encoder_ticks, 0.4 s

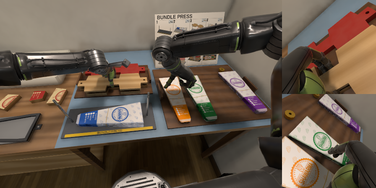R joints 113 34 -121 102 91 -102 155, 463 -255 89, 0 2 -100, -7 -100 -2, 96, tips 15 -9 123, 24 103 125, 6 104 126, -10 40 66, -22 39 60. L joints 100 21 -112 89 62 -57 76, 588 48 52, 1 0 -100, -100 10 -1, 40, tips 15 -17 124, 23 -72 125, 6 -72 125, -10 -40 62, -21 -39 56. Torso joints 308. Base. Head -10 49. Camera 100 -14 494, 64 -12 -76, -18 -98 0
3338,2431,666,3205,3080,888,3808,96,15,-9,123,24,103,125,6,104,126,-10,40,66,-22,39,60,3189,2290,774,3055,2753,1403,2907,40,15,-17,124,23,-72,125,6,-72,125,-10,-40,62,-21,-39,56,308,0,0,2048,1931,2608

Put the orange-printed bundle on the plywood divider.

3339,2432,666,3205,3081,887,3808,96,15,-9,124,24,103,125,6,104,126,-10,40,66,-21,39,60,3302,2373,803,3185,2836,1332,2888,25,18,-51,115,22,-55,121,5,-55,119,-10,-41,57,-21,-40,52,308,0,0,2048,1931,2608
